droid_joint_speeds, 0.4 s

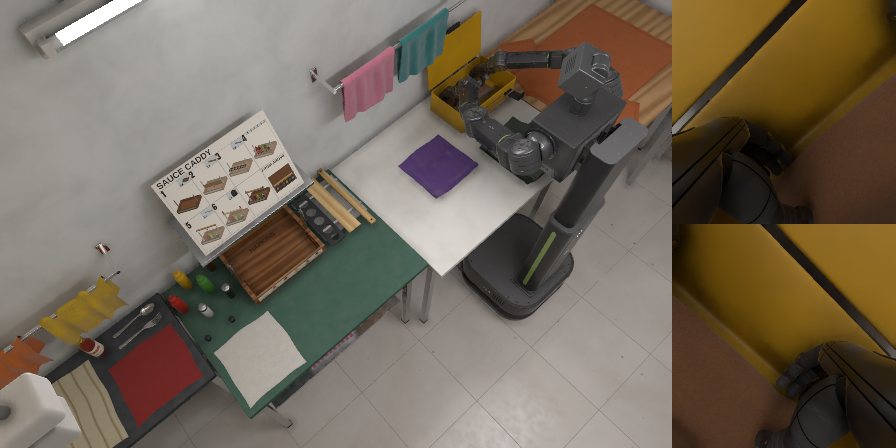R joints 55 40 -74 71 43 -46 43, 628 -259 36, -3 0 -100, 100 0 -3, 40, tips 13 13 104, 18 66 105, 3 65 105, -11 67 102, -23 68 92. L joints 64 -12 -91 34 38 -52 65, 629 -86 36, -2 0 -100, -100 1 2, 40, tips 13 -12 105, 18 -66 106, 3 -64 105, -10 -67 102, -23 -68 92. Torso joints 780. Base. Camera -367 1197 1821, 42 -24 -87, -64 -76 -10

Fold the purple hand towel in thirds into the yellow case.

[-0.01, -0.02, 0.00, -0.04, -0.01, 0.03, -0.01, 0.49, 0.000, 0.000, 0.000, 0.000, 0.000, 0.000, 0.000, 0.004, 0.000, 0.000, 0.000, 0.000, 0.000, 0.000, 0.000, -0.03, -0.05, 0.00, -0.11, 0.00, 0.06, -0.04, 0.48, 0.000, 0.000, 0.000, 0.000, 0.000, 0.000, 0.000, -0.002, 0.000, 0.000, 0.000, 0.000, 0.000, 0.000, 0.000, 0.000, 0.000, 0.000, 0.000]
